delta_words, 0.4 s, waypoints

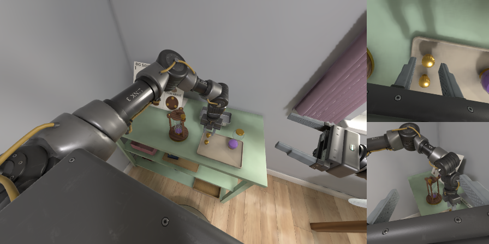R 285 266 201, -76 7 65, 64 -8 76, 110. L 154 597 441, 0 100 0, 92 0 -40, 42. Camera 1450, 0 75 66, 100 0 0

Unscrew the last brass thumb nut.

R left 1 near 1 L left 16 up 85 near 2 cw 44
